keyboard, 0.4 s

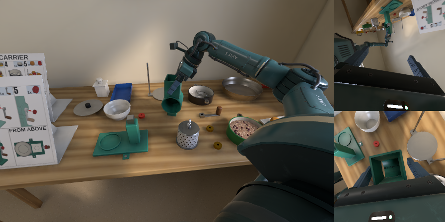R 24 311 560, -50 86 10, 19 0 98, 95. L -425 172 -10, 60 23 77, -66 -41 63, 110. Base. Head -36 39. Camera 466, 0 63 78, 100 0 0

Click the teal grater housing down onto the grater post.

R> a4 f8
